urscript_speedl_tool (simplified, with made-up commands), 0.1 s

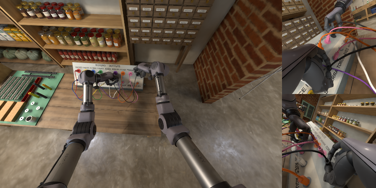R -27 592 475, -42 90 7, -67 -37 64, 4, tips 15 32 108, 22 58 109, 5 46 63, -12 43 55, -28 40 50. L -208 641 428, 34 94 5, -71 29 -64, 2, tips 13 -34 108, 22 -58 109, 5 -44 68, -12 -42 60, -27 -38 55. Base. Head 0 63. Camera 1537, 0 89 45, 100 0 0

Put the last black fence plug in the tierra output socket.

right: speedl(in_tool([0.035, -0.001, -0.036, 0.09, -0.04, 0.11]), a=5)
right: rq_move(240)
right: set_thumb([-0.001, -0.014, 0.002])
right: set_index([0.000, 0.000, 0.000])
right: set_middle([0.000, 0.000, 0.000])
right: set_ring([0.000, 0.000, 0.000])
right: set_little([0.000, 0.000, 0.000])
left: speedl(in_tool([0.024, -0.002, -0.039, 0.10, 0.15, 0.16]), a=5)
left: rq_move(226)
left: set_thumb([0.004, 0.014, 0.001])
left: set_index([0.000, 0.000, 0.000])
left: set_middle([0.000, 0.014, 0.030])
left: set_ring([0.001, 0.008, 0.015])
left: set_little([0.000, 0.000, 0.000])
set_base([0.000, 0.000, 0.00])
set_head([0.00, 0.00])
